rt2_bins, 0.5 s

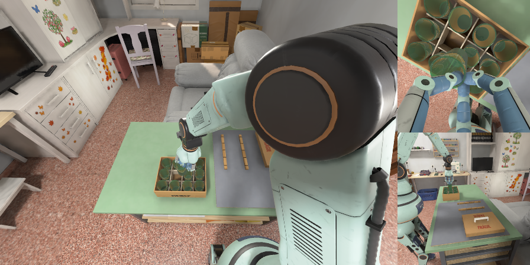R 347 283 973, -2 14 -99, 6 -99 -14, 0, tips 0 -9 146, 6 4 145, -6 3 145. Base. Camera 45 214 1567, 64 4 -77, 6 -100 0

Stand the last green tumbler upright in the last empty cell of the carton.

0 130 152 122 127 129 127 255 128 128 128 128 128 128 128 128 128 128 128 128
